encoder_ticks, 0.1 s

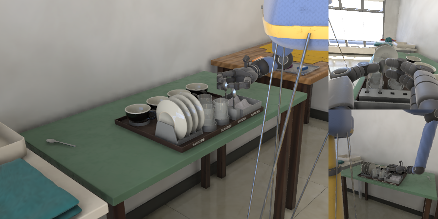R joints 16 77 -105 90 66 54 155, 325 -489 139, 49 87 -6, 87 -49 -1, 13, tips 0 -20 159, 15 14 160, -15 16 161. Torso joints 918. Base. Camera 144 954 618, 27 -89 -37, -96 -27 -5
2229,2929,850,3067,2801,2659,3811,13,0,-20,159,15,14,160,-15,16,161,918,0,0,2048

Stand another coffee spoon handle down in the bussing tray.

2225,2922,853,3057,2806,2659,3816,0,0,-17,157,15,12,159,-15,12,159,918,0,0,2048
